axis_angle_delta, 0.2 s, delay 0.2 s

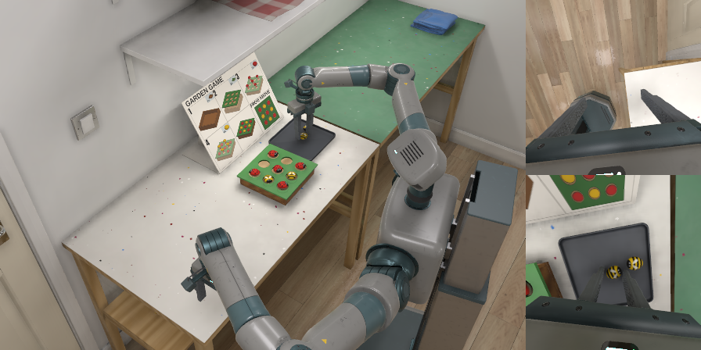R 550 -507 29, 0 0 -100, -52 -85 0, 44. L 446 410 172, 0 0 -100, 97 -24 0, 128. Base. Camera 26 1073 1390, 29 -66 -69, -92 -39 -2

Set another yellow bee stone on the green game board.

right position: 0.0 0.0 -0.8; gripper: 2.5
left position: 0.0 0.0 0.0
base: 0.0 0.0 0.0
